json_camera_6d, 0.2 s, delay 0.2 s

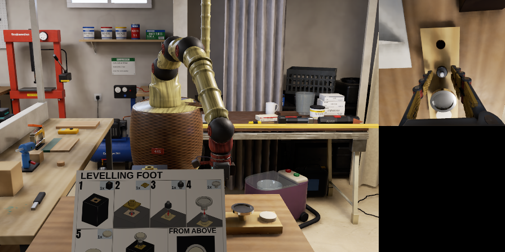R 100 281 1337, 0 97 26, -4 -26 96, 52. Camera 666, 0 -97 -25
{"arm": {"position": [0.100, 0.281, 1.337], "rotation": [-0.999, 0.009, -0.044, -0.045, -0.259, 0.965], "gripper": 0.052}}

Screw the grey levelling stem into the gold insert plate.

{"arm": {"position": [0.099, 0.292, 1.339], "rotation": [-0.999, 0.010, -0.044, -0.045, -0.256, 0.966], "gripper": 0.052}}
